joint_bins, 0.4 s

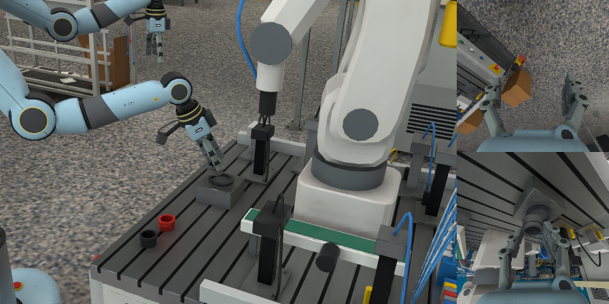R joints 29 11 76 8 -76 5, 632 -338 114, 47 -6 -88, 14 99 1, 39. L joints 53 0 62 0 -115 0, 616 242 242, 0 0 -100, 0 100 0, 104. Torso joints 528. Camera 222 -1385 661, 35 84 -42, 93 -37 5

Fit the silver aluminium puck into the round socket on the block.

140 119 101 120 143 126 66 128 128 128 128 128 128 255 128
